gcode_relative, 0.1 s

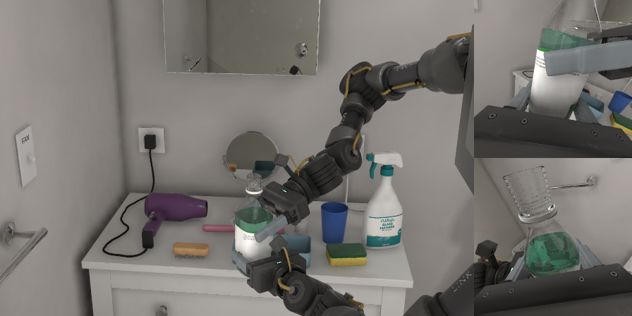R 524 -174 230, 71 62 -34, 66 -75 0, 74. L 516 -187 166, 57 -82 -4, -82 -57 0, 68. Camera 412 950 800, 11 -93 -35, -99 -12 0

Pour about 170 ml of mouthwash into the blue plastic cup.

T1 G91 G1 X0.0 Y0.0 Z0.0 A0.0 B0.0 C0.0 S71.5
T2 G91 G1 X0.0 Y0.0 Z0.0 A0.0 B0.0 C0.0 S65.8
